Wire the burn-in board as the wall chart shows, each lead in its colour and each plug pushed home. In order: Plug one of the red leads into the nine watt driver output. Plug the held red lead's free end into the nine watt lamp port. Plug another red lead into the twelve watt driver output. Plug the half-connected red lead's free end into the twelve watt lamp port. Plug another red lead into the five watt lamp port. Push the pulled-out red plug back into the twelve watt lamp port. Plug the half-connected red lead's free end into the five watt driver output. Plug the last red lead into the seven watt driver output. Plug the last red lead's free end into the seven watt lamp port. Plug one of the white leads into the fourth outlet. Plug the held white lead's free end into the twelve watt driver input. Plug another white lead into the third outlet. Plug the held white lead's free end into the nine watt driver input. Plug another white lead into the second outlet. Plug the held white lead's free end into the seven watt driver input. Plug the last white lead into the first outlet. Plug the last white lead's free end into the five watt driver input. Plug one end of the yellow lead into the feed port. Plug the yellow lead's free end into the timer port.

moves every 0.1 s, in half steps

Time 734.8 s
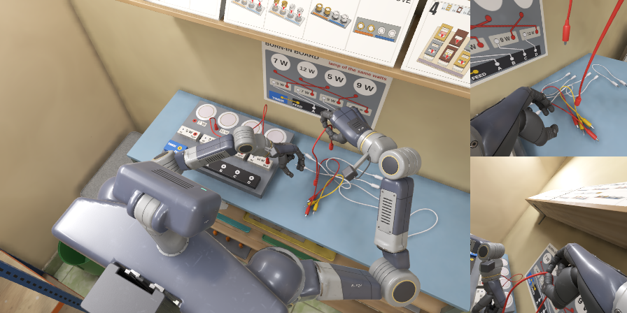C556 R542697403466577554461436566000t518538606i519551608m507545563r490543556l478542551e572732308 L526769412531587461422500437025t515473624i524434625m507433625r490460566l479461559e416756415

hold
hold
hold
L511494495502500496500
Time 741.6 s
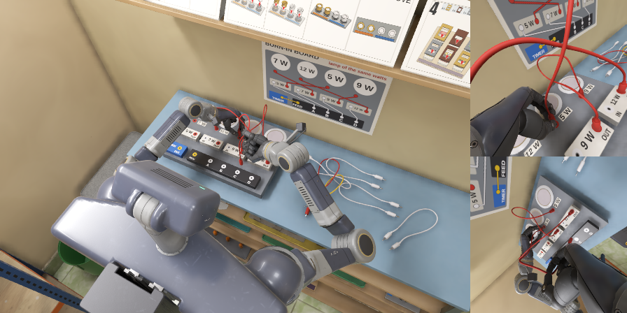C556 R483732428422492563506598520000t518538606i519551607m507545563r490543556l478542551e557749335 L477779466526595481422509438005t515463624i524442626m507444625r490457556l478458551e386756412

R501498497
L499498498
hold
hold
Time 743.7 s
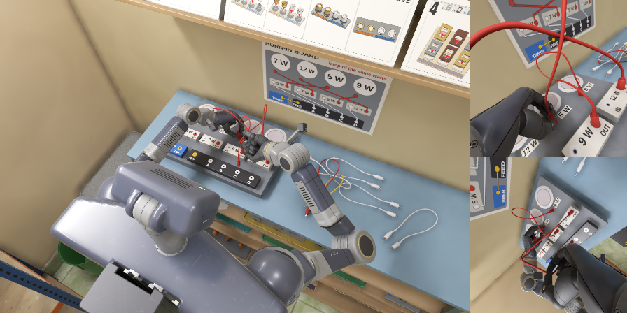C556 R484732428422492563506598520000t518538606i519551607m507545563r490543556l478542551e557749335 L476782465530594485423515438005t515463624i524442626m507444625r490457556l478458551e385760407

Lt501485495i498508497m499506497
L499506498t502480492i498511496m499509496
L498508497t502479492
L498510497i498512496
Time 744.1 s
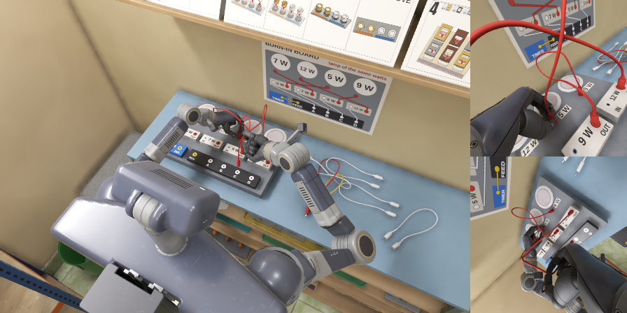C556 R484732428422492563506598520000t518538606i519551607m507545563r490543556l478542551e557749335 L476782465530594485423515438004t515462624i524442626m506444625r490457556l478458551e385760407

L499512498
L499514498t503481493i497513495m500510495
L501516497t503482493
L501518497
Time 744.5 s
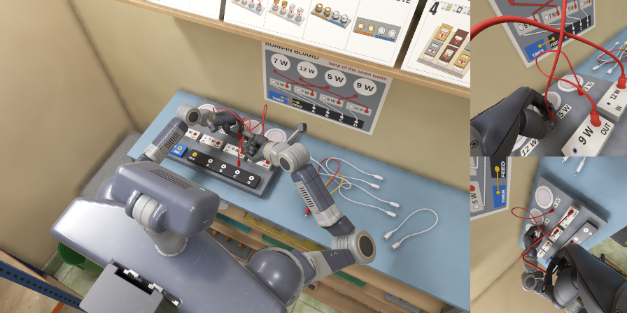C556 R484732428422492562506598520000t518538606i519551607m507545563r490543556l478542551e557749335 L476783465530594486423516438003t515461624i525442626m507443625r490457556l478458551e385761407

L500520496
hold
hold
L501512495
L501508495
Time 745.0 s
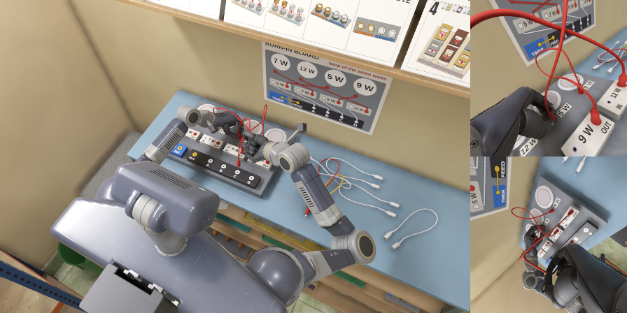C556 R484732428422492562506598520000t518538606i519551607m507545563r490543556l478542551e557749335 L476784465531594486423516438003t515461624i525442626m507443625r490457556l478458551e385761406

L501502495
L501498495
L501496495
hold
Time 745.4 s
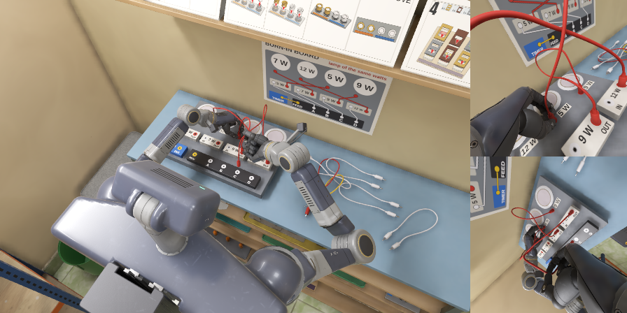C556 R484732428422492563506598520000t518538606i519551607m507545563r490543556l478542551e557749335 L476784465530594485423515438003t515461624i525442626m507443625r490457556l478458551e385761407

hold
L502498496t502491497i498507498m499506498
L502498499t501500500i500501500m500501500
L500498500t500501500i500498500m500498500
L496496505t500502500i500497500m501496500
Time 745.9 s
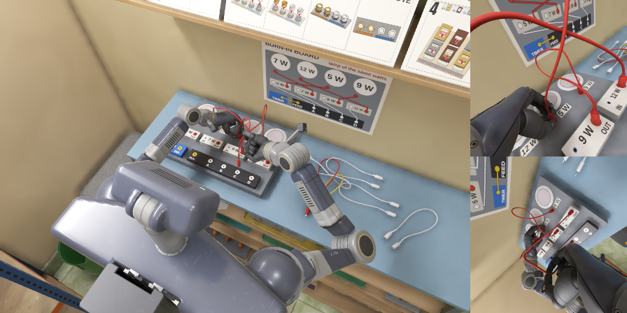C556 R484732428422492563506598520000t518538606i519551607m507545563r490543556l478542551e557749335 L476783465530594485423515438006t515463624i525441626m507443626r490457556l478458551e385761407

L484484519t500503500i500496500m500495500
L473466533t500508500i500493499m500492500r500501502l500501501
L475446527t500509500i499493499m500493500r500502506l501503503e489464528
R496498500 L480436513i499496499m500495500r500501504l500501504
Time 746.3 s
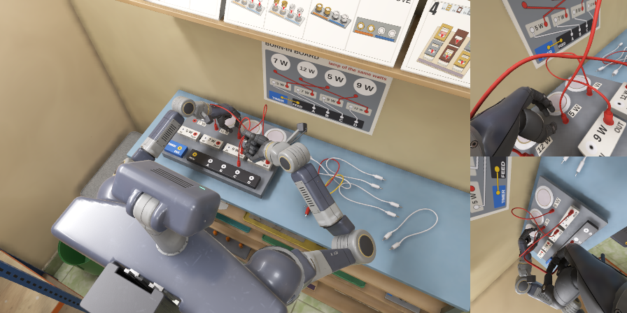C556 R484732428422492563506598520000t518538606i519551607m507545563r490543556l478542551e557749335 L472777471530594485423515438021t515470624i525433625m507435625r490459558l478460552e384756411

R487496506 L476450487i499499500r500501503l500501503
R480496513e496486521 L467470462500500500500r500501505l500501505
R466494521e490480534 L450480437497500499500
R455492530e482480546 L434482423491500501500r500500504l500500504
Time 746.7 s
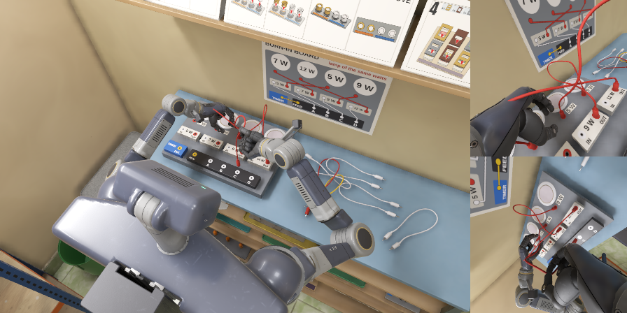C556 R479732432422492563506598520000t518538606i519551607m507545563r490543556l478542551e556747340 L465771464531594483423514438025t515473624i524432625m507433625r490460564l479461558e377757406

R441490538e472478557 L418476438479502501500l500500502
R436490544e464474564 L409470462471502502500
R438492547e462474561 L431482486472502501500
R444494546 L458488504478502499500
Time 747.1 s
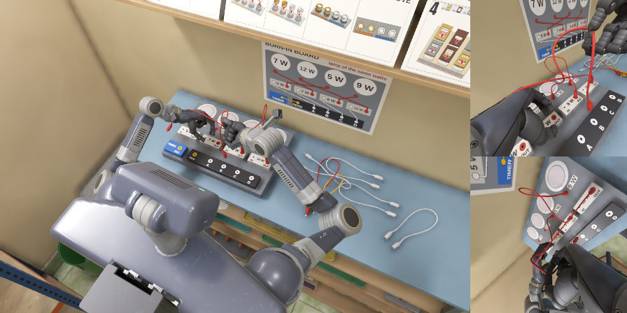C556 R465730442422492562506598520000t518538606i519551607m507545563r490543556l478542551e549741353 L447766454531589466423503437025t515473624i524432625m507433625r490460566l479461559e370757401

R453492538 L482494504
R463492525500502500500 L495498499496500500500
R475494513 L500498496
R485496507
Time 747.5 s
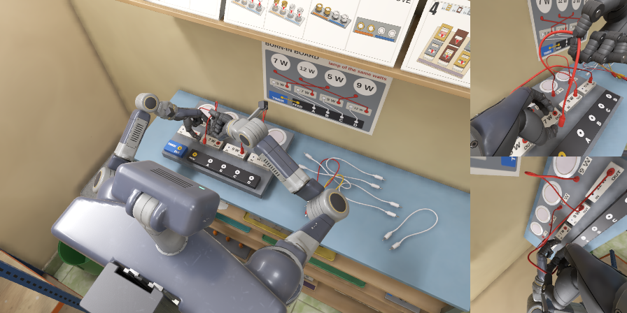C556 R457728449423492563506598520000t518538606i519551607m507545563r490543556l478542551e542738361 L445765455531586461422500437025t515473624i524432625m507433625r490460566l479461559e369756402

hold
hold
hold
R501498497
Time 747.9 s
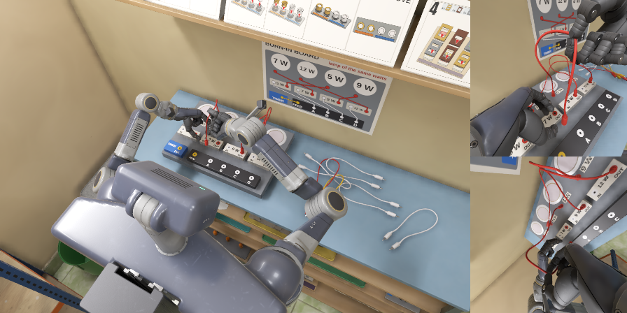C556 R456728449423492563506598520000t518538606i519551607m507545563r490543556l478542551e541738361 L445765455531586461422500437025t515473624i524432625m507433625r490460566l479461559e369756402

hold
hold
hold
hold
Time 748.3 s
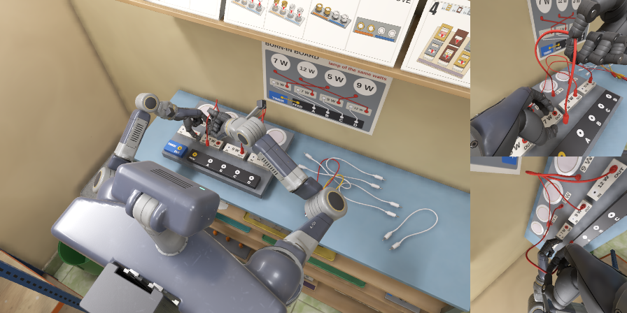C556 R456728450423492563506598520000t518538606i519551607m507545563r490543556l478542551e541738361 L445765455531586461422500437025t515473624i524432625m507433625r490460566l479461559e369756402

hold
hold
hold
hold
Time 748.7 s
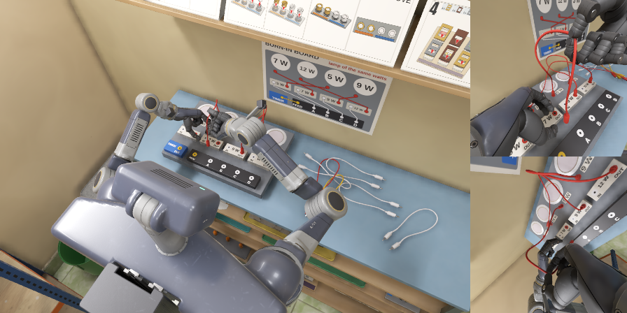C556 R456728450423492563506598520000t518538606i519551607m507545563r490543556l478542551e541738361 L445765455531586461422500437025t515473624i524432625m507433625r490460566l479461559e369756402

hold
L502500492499500505500t501501500m499501500
L504504488497500511500t501496499i500502499m499503499l500500499
L506504487497500511500t500501500i500501500m500501500l501500500
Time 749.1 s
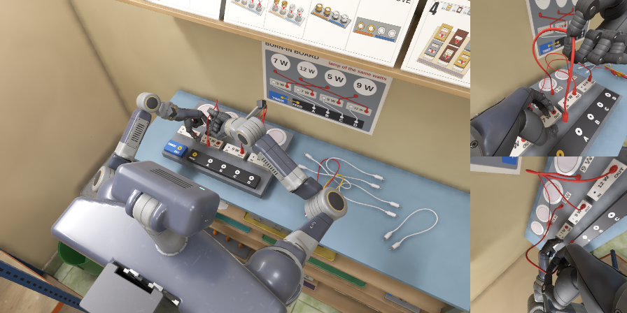C556 R456728450423492563506598520000t518538606i519551607m507545563r490543556l478542551e541738361 L445766454528587460422496437024t515473624i524433625m506434625r490460566l479461559e369755403

L506502487498500508500t500497500i500502500m500502500
L504500491t500493499i499503500m500503499r500500497l500499498
L501498495501500502500t501489498i499505499m500505498l500500497
Lt500503501i500499500m500498500r500500501l500500501
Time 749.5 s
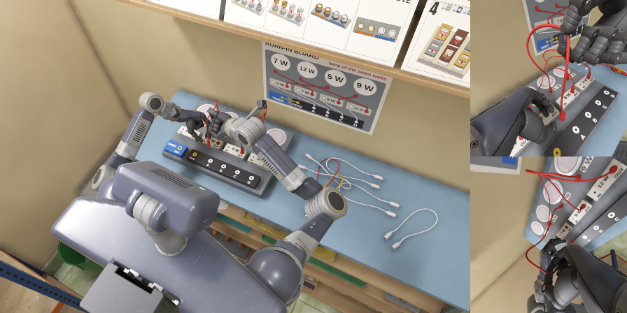C556 R456728450423492563506598520000t518538606i519551607m507545563r490543556l478542551e541738361 L446766452524588459423492437014t515466623i523437625m506437624r490460564l479461557e369754403

Ll500500502
L502498496t499505501i501498500m500498501l500500502
L504498495502500499500t500501500i500501500
L507498489505500497500
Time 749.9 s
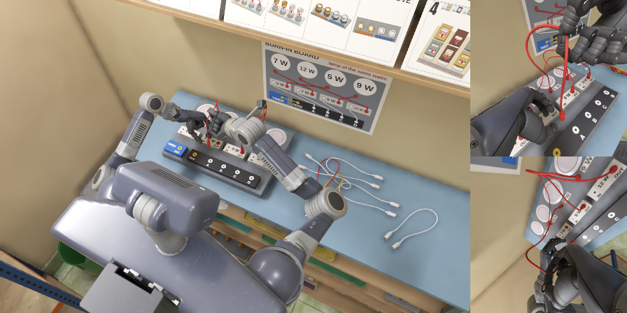C556 R456728450423492563506598520000t518538606i519551607m507545563r490543556l478542551e541738361 L446766452525588460423493437021t515471624i524435625m506435625r490460566l479461559e369754403

L512498481
L518500475
L517500478
L511500484
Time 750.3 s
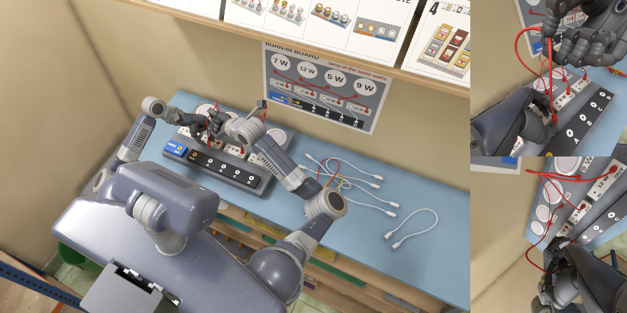C556 R456728450423492563506598520000t518538606i519551607m507545563r490543556l478542551e541738361 L449766448526589461423495437020t515471624i523436625m506436625r490460566l479461559e370757401

L505498490
hold
L501498497
Lt500497500i500503500m500503500
Lt500496500m500504500
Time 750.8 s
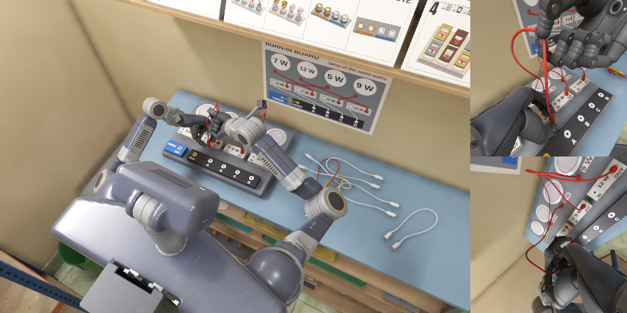C556 R456728450423492563506598520000t518538606i519551607m507545563r490543556l478542551e541738361 L450766447526588461423495437019t515470624i523437625m506436625r490460566l479461559e370757401

Li500503500m500504500
Lt500497500i500504500m500504500
Lt500497500m500504500
Lt500497500i500504500m500504500
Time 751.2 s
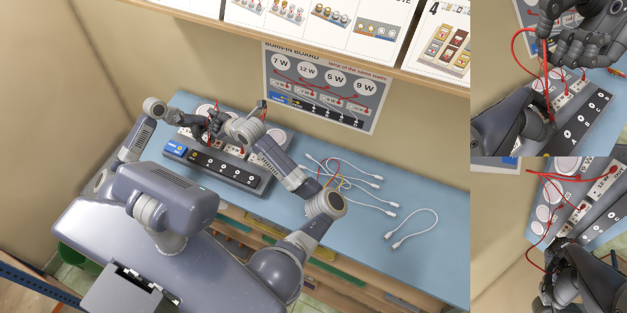C556 R456728450423492563506598520000t518538606i519551607m507545563r490543556l478542551e541738361 L450766447526588461423495437010t515466624i523441625m506441625r490460566l479461559e370757401

Lt500496500i500504500m500504500
Lt500501500i500499500m500505500
Lt500499500i500501500m500501500
Lt500493498i499503499m500501499r500500499l500500499
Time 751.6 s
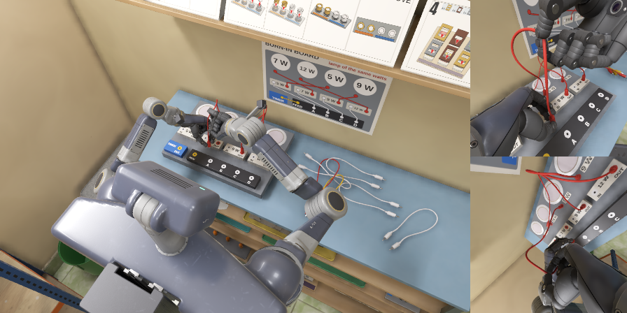C556 R456728450423492563506598520000t518538606i519551607m507545563r490543556l478542551e541738361 L450766447526588461423495437008t515467625i524442625m506445626r490460566l479461559e370757401

Lt501489497i499505499m500502498r500500497l500500497
Lt500491497l501500497
Lt501492497m500504497r500500497
Li499505498r500500497l501499498
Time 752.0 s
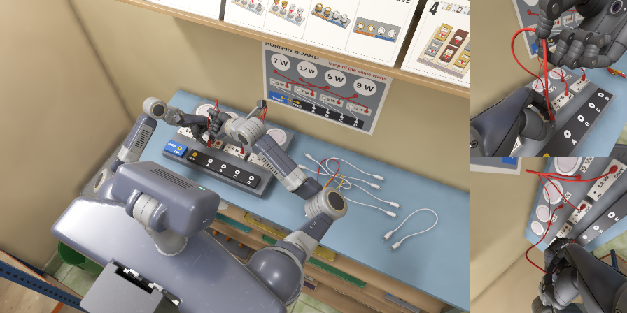C556 R456728450423492563506598520000t518538606i519551607m507545563r490543556l478542551e541738361 L450766447526588461423495437006t515464624i523442626m507444625r491460563l479461556e370757401

Lt501492498l500500498
Lm499504499r500500497l500500498
Lt501491498l500500498
Ri501493496 Lt501491497r499500497l500499498
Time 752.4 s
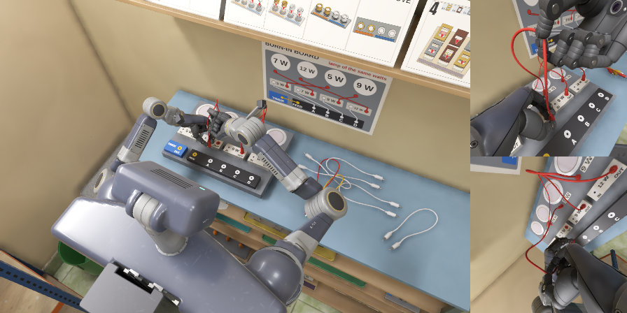C556 R456728450423492563506598520000t518538606i519551607m507545563r490543556l478542551e541738361 L450766447526588461423495437006t515464624i523442625m506444625r491460560l479461554e370757401

Rt500499500i500501499m500500502r500499502l500499501 Lt501491497i499506498m500504498l500499498
Rt498486504i497517503m500497505r500499504l500499503 Lt501491497m500504498r500499498
Rt497477503i496527503m499499509r500497507l501498507 Ll500499499
Rt498480503i496526502r500498507l500499504 Lt501490497r500499499l500499499
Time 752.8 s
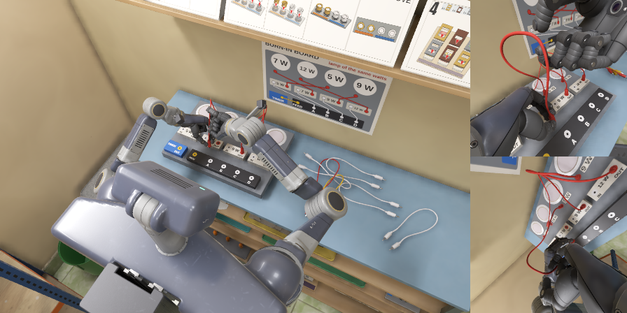C556 R456728450423492563506598520014t516526609i517566610m507543568r490541560l478540554e541738361 L450766447526588461423495437005t515464624i524442625m506444625r490459557l479459552e370757401

Rt499487501i498514500m500501506r500499505 Lr499499499
Rt500495500m500500503r500500502l500500502 Ll500499499
Rr500500502 Li499507498m500505498r500499499
Lr500498499
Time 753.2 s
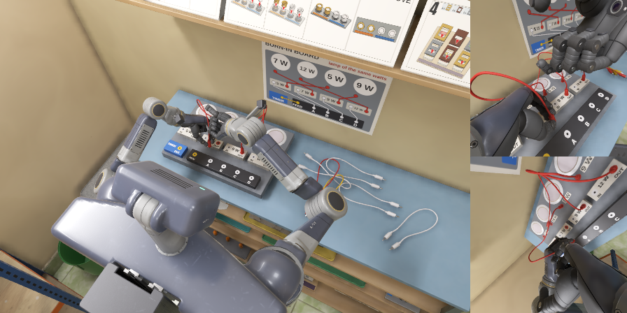C556 R456728450423492563506598520033t515514610i515580610m506543574r490540565l478540558e541738361 L450766447526588461423495437005t515463624i524442626m506445625r490458556l478458551e370757401

R502500496l500500501 Lt501489496i499507497
R506500491
R524504478e521506480
R546510465l501499501e535516462
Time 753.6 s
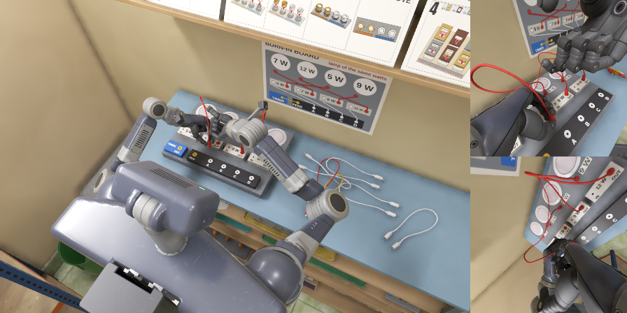C556 R458729448423492563506598520033t515514610i515580610m506543574r490540566l478540559e543739359 L450766447526588461423495437005t515463624i524442625m506445625r490457556l478458551e370757401

R562516452e542528446
R566518448e541532440
R553514456e531526451
R533508470
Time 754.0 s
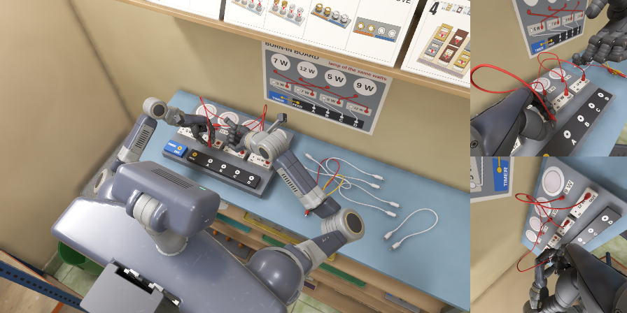C556 R471732439423492563506598520033t515514610i515580610m506543574r490540566l479539560e552745347 L450766447526588461423495437005t515463624i524442625m506445625r490457556l478458551e370757401

R515504486
R504500495 Lt502490497i498507498
hold
hold
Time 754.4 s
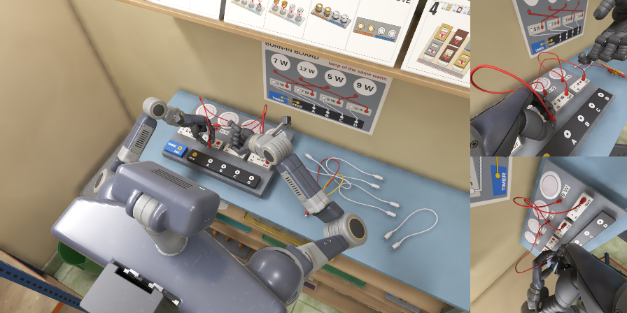C556 R473733436423492563506598520033t515514610i515580610m506543574r490540566l479539560e553746345 L450766447526588461423495437005t515463624i524442625m506445625r490457556l478458551e370757401

hold
hold
R507496493 L494500487504500502500e491498494
R519494489 L489502474508496505500e484502482
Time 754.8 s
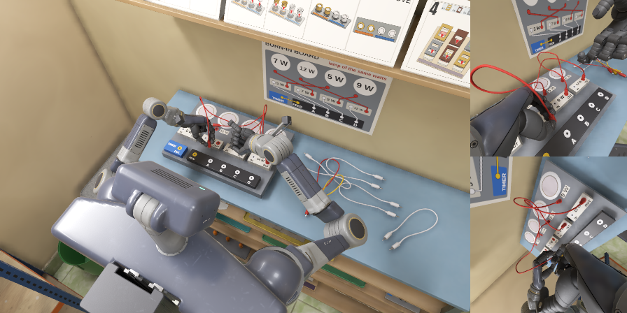C556 R474733436423492563506598520033t515514610i515580610m506543574r490540566l479539560e553746345 L449767446525589462423495437005t515463624i524442625m506445625r490457556l478458551e369757400

R535488481502498496500 L478502453512492509500
R551482476505494492500 L469504434516488514500
R565478472513484483500 L462504422519484516500
R575476469520476471500e534482460 L458506416523484519500
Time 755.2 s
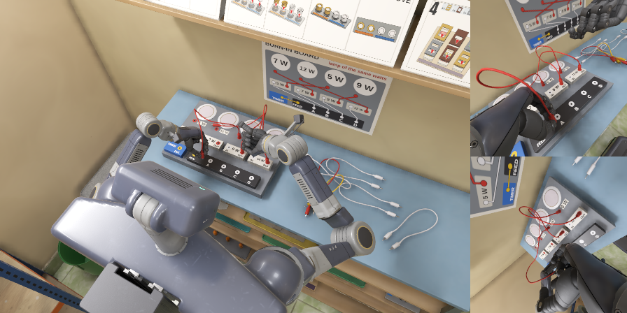C556 R485730431419495558512596525033t515514610i515580610m506543574r490540566l479539560e558746338 L442768434519595475429496429005t515463624i524442625m506445625r490457556l478458551e364762388

R577474469527466460500e535470465 L460508415521484520500
R577470469535458450500t501504497i501496497e529468471 L462508422520484518500
R577470472538456447500t502511497i502488497e526466477 L468506447518488517500t501488496
R572472472538454444500t502512497e524466481 L473504474515492517500
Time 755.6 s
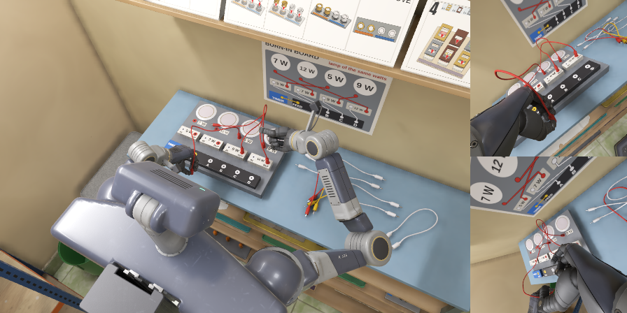C556 R500725425408512537530582549030t516516608i516578609m506543574r490540566l479539560e565739331 L434770419510599492438499422005t515463624i524442625m506445625r490457556l478458551e362768370

R563474476540454443500t501506499i501495500e517466490 L477506512513494518500
R549478480540454443500t500500499i501496500e515464493 L478508544514494522500
R529482487538454444500i500497500 L478508563516492526500
R515486493538454444500t500499500 L476508571517492527500
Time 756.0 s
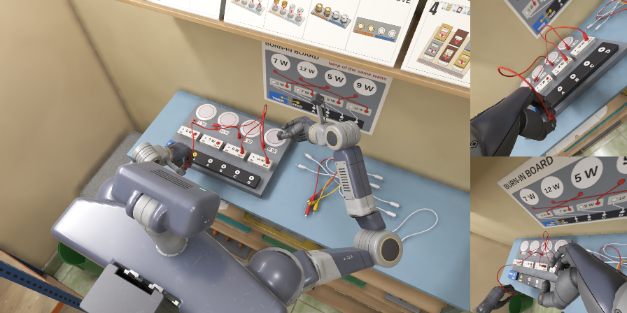C556 R513721419412545513536547581017t517524606i517568608m506543574r490540566l479539560e568731330 L429771425494600503443499418005t515463624i524442625m506445625r490457556l478458551e360765375

R501490497540454443500t500503500 L475508574519492528500e490468553
R493492497538454444500t500504500 L475508574519492528500
R491494496538454444500t500501500i500498500r500500499 L476508571519492528500
R493494497538454444500t500502499i501496498m500500498r500501498l500501498e501480506 L477508566517494525500
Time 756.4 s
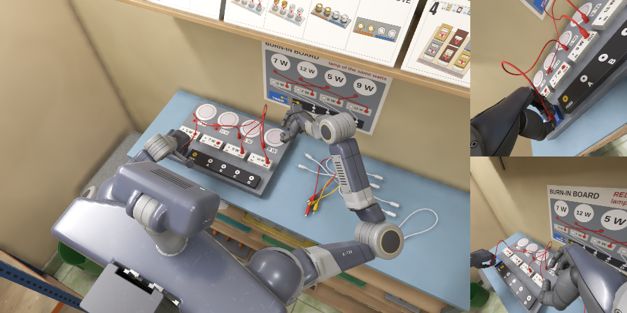C556 R514721418441581503510504599014t517526606i517566608m506543574r490540566l479539560e568726333 L422773445470594516449499414005t515463624i524442625m506445625r490457556l478458551e359758386

R492494495539454445500t500501500i500499500m500501500r500501500l500501500 L483508548514496519500
R492496495539456445500i500501500m500500501r500500501l500500501 L488510533511496514500
R491498494534460451500 L493514516
R494498494529466459500e502492499 L498514504
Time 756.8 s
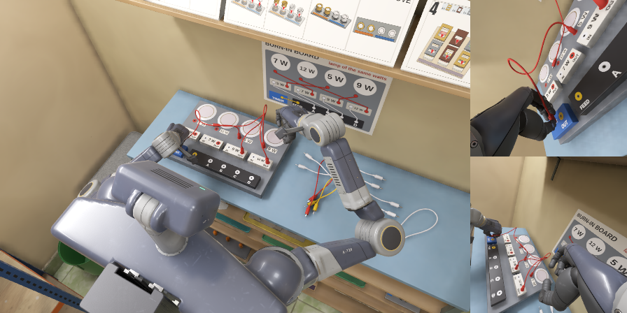C556 R514720418475596514473479594012t517527606i518566607m506543574r490540566l479539560e568723334 L418776453459589522452500413005t515463624i524442625m506445625r490457556l478458551e359756389

R497500495520476471500 L500508500501500502500
R500500496513486483500
hold
R499498498
